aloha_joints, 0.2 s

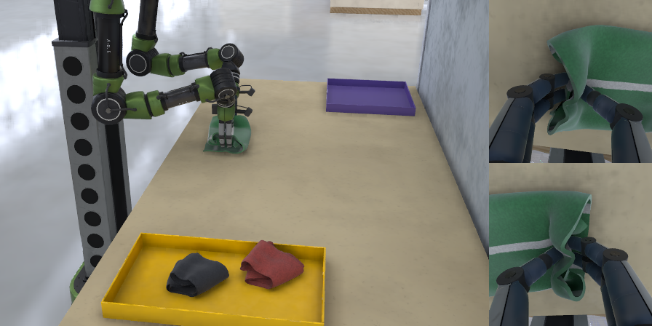R joints -16 -13 117 39 -92 110, 356 -68 829, 0 0 -100, 4 -100 0, 3, tips 0 -17 144, 12 3 146, -12 4 147. L joints -7 -19 122 39 -91 109, 343 118 828, 0 0 -100, 11 -99 0, 7, tips 0 14 143, 12 -9 147, -12 -10 147. Torso joints 638. Base. Camera 639 -1762 1571, -12 90 -43, 99 13 0
[-0.126, -0.330, 2.123, 0.675, -1.591, 1.894, 0.05, 0.000, 0.014, 0.143, 0.012, -0.009, 0.147, -0.012, -0.010, 0.147, -0.287, -0.234, 2.049, 0.673, -1.608, 1.913, 0.03, 0.000, -0.017, 0.144, 0.012, 0.003, 0.146, -0.012, 0.004, 0.147, 0.638, 0.000, 0.000, 0.000]

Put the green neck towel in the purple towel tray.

[-0.125, -0.332, 2.120, 0.674, -1.589, 1.890, 0.00, 0.000, -0.005, 0.134, 0.012, 0.009, 0.137, -0.012, 0.008, 0.138, -0.286, -0.233, 2.050, 0.673, -1.608, 1.912, 0.32, 0.000, -0.037, 0.145, 0.012, 0.032, 0.146, -0.012, 0.032, 0.147, 0.638, 0.000, 0.000, 0.000]
